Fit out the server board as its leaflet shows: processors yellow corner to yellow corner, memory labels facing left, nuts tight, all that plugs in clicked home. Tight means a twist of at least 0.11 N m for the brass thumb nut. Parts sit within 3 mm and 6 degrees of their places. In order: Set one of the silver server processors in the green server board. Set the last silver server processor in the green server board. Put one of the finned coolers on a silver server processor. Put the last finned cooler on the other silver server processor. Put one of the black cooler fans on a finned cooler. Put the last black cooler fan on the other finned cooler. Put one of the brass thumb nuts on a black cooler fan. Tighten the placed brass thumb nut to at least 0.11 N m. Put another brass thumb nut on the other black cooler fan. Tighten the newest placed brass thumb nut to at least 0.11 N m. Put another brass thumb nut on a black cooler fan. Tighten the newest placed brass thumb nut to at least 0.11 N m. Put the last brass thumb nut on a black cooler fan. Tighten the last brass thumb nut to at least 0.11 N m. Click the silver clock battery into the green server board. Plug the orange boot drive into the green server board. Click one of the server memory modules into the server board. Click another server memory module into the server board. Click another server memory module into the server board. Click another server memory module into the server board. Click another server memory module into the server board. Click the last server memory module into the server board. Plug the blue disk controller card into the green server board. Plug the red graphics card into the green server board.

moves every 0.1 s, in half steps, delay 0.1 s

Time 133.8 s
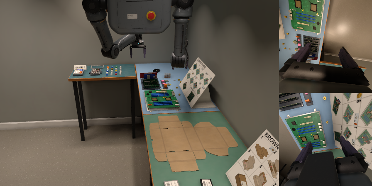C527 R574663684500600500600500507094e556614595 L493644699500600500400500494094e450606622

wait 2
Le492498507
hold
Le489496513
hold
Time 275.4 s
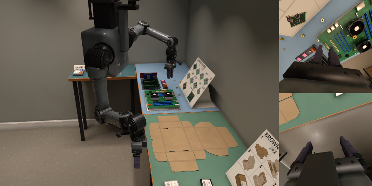C527 R493702473500600500496500400094e444679543 L558688699500600500433500426023e503594739

L500500504500494500500
hold
hold
B499500500
B491497500
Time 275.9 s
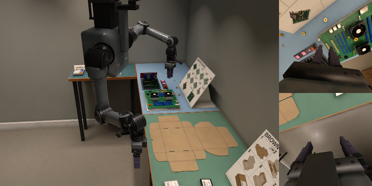C527 R493702473500600500496500400094e444679543 L558688700500600500437500422023e502594740

L499500498 B477492500
B464487500
B459485500
B464487500
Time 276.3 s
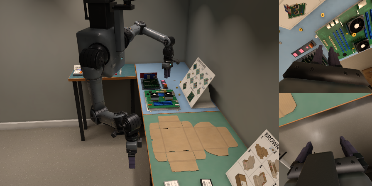C527 R484702473500600500496500400094e434679542 L549688700500600500437500422023e493594739

B477492500
hold
hold
hold
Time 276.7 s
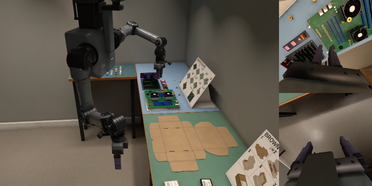C527 R471702472500600500496500400094e423679542 L536688699500600500437500422023e481594738

hold
hold
hold
hold
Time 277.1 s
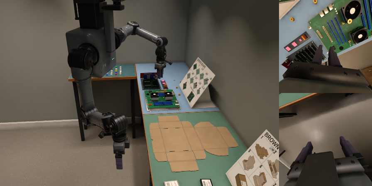C527 R472702472500600500496500400094e423679542 L538688699500600500437500422023e482594738

L508504498500476500500
L517510497500452500500
L525514495500436500500
L528516493500426500503
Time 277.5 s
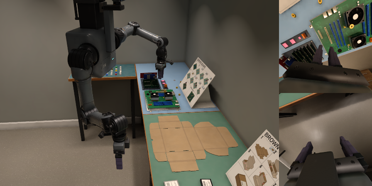C527 R472702472500600500496500400094e423679542 L540689699500600500452500412023e484595738

L528516493500422500500
L529516494500420500500
L529516494500420500500
L529516494500422500500
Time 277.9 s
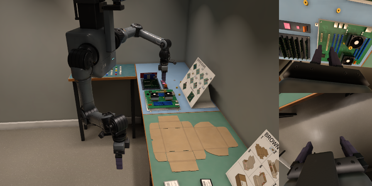C527 R472702472500600500496500400094e423679542 L546692697500600500509500400026e489598735

L528516493500422500500
L528516493500422500500
L529516494500420500500
L529516494500420500503
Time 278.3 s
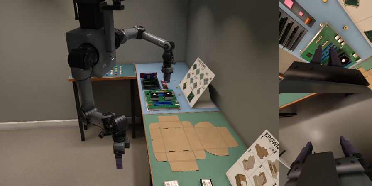C527 R472702472500600500496500400094e423679542 L552696696500600499564500423026e495602733

L528516493500422500500
L528516493500422500500e525514483
L528518493501422502500e528510481
L531516493500422500500e524516481
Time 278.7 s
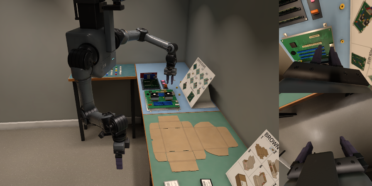C527 R472702472500600500496500400094e423679542 L559700694500600499596500473029e500606729

L531514493502422499500e519518482
L526518494500420500500e521518481
L528518493500420500500e521516481
L529516494500422500503
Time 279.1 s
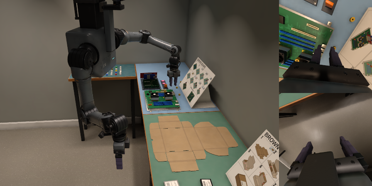C527 R472702472500600500496500400094e423679542 L565703693500600500594500533029e505609725

L529514494500422500500
L528516493500422500500
L528516493500422500500
L528516493500422500500
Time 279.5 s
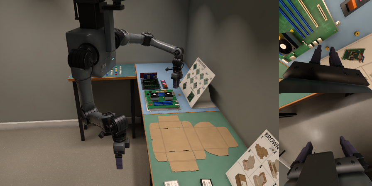C527 R472702472500600500496500400094e423679542 L572707692500600500559500581030e510613720

L529522494500422500500
L526528494500428500500
L516536495500452500500
L508538498502476499500
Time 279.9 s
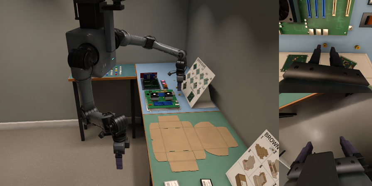C527 R472702472500600500496500400094e423679542 L578712690500600499504501600032e514618714

L503524501502490499500
hold
hold
hold
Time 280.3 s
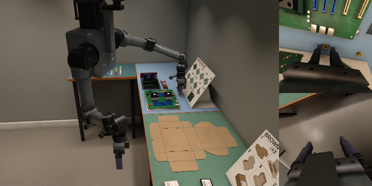C527 R472702472500600500496500400094e423679542 L579717690500600500493500600032e515621712

L499514498
L497526499
L497528499
L500522500
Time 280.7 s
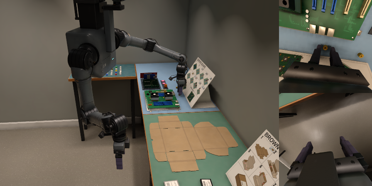C527 R472702472500600500496500400094e423679542 L579720690500600500493500600032e515622711

L500514500
hold
hold
L500498500500500500478
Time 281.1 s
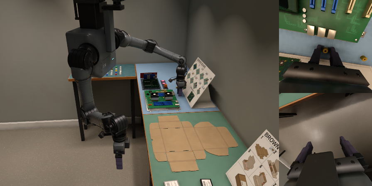C527 R472702472500600500496500400094e423679542 L579723690500600500493500600032e515624710

hold
hold
hold
hold
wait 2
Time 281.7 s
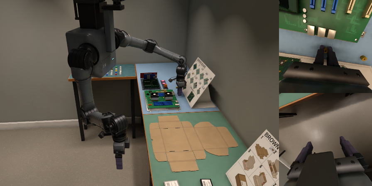C527 R472702472500600500496500400094e423679542 L579723690500600500493500600015e515624710

hold
L499470498500500500495
L493438495e494466525
L479422487
L464422475
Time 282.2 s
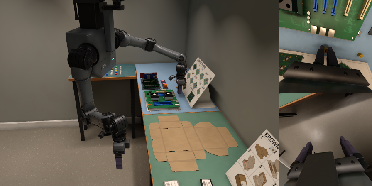C527 R472702472500600500496500400094e423679542 L578716689500600500493500600015e514620713

L447436461e480466533
L435452452e480466530
L427470450e484472523
L423482448e485480518
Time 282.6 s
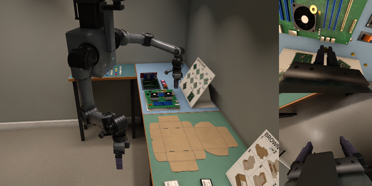C527 R472702472500600500496500400094e423679542 L567702681501600500493500600015e510612720

L421488444
L421490444
L423488443e498494504
L424488445e505492497
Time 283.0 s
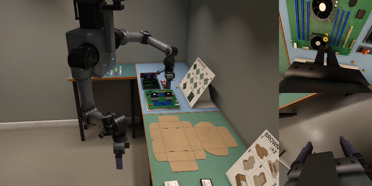C527 R472702472500600500496500400094e423679542 L550699669500600500493500600015e506610724

L425494447e509494495
L432504452e513500490
L457516470e512504488
L482524485
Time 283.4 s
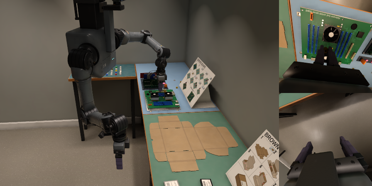C527 R472702472500600500496500400094e423679542 L534697658500600500493500600015e508609723

L495520496
L497510499
L500504500
hold
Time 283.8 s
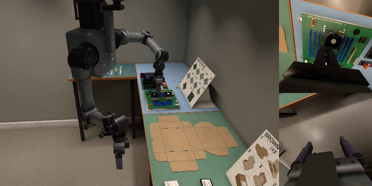C527 R472702472500600500496500400094e423679542 L531701656500600500493500600015e509610721

L500500500
hold
hold
L500508500
L500514500
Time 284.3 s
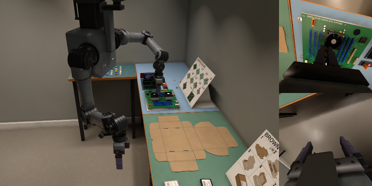C527 R472702472500600500496500400094e423679542 L531702656500600500493500600015e509610721

L499516498
L500514500
L500510500
L500504500500500500504
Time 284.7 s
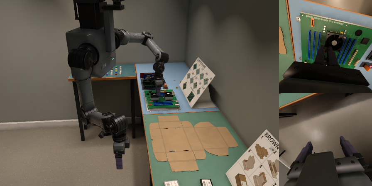C527 R472702472500600500496500400094e423679542 L531705656500600500493500600014e509612721

hold
hold
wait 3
L500500500500550500500
L500500500500600500500
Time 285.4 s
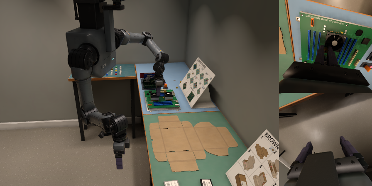C527 R472702472500600500496500400094e423679542 L531705656500600500498500600014e509612721

L500500500500614500500
L500500500500616500500
L499500498500616500500e504492500
L499500498500616500500
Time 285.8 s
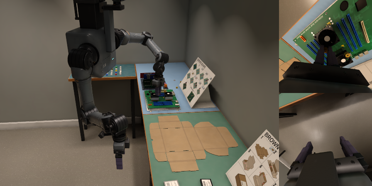C527 R472702472500600500496500400094e423679542 L531705656500600500575500566014e509612721

L499500498500618500500
L499500498500618500500
L499500498500618500500
L499500498500616500500
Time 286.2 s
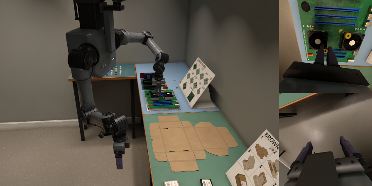C527 R472702472500600500496500400094e423679541 L531705656500600500598500482014e510611721

L497500499500616500500e503490498
L497500499500618500500
L497500499500618500500
L497500499500618500500
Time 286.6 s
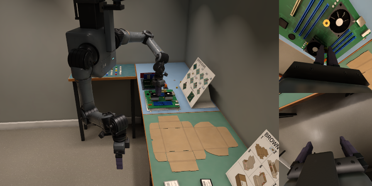C527 R473702472500600500496500400094e423679542 L532705656500600500548500412014e510609720

L497500499501618502500
L497500499501618502500
L497500499500616500500e504488500
L496500500500616500500
